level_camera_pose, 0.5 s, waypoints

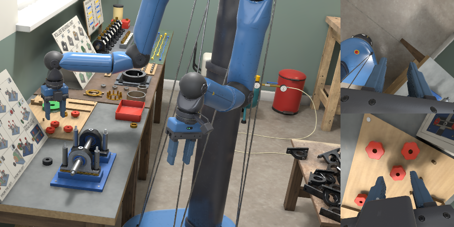R -385 777 1616, 0 100 0, -85 0 -53, 49. L 85 653 1132, -8 99 -11, -90 -12 -42, 40. Base. Camera 832, 4 41 91, 100 -9 0
R404694654500600500415500447049 L521663533492599489410488458040 B500500500

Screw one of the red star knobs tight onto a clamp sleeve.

R404703654
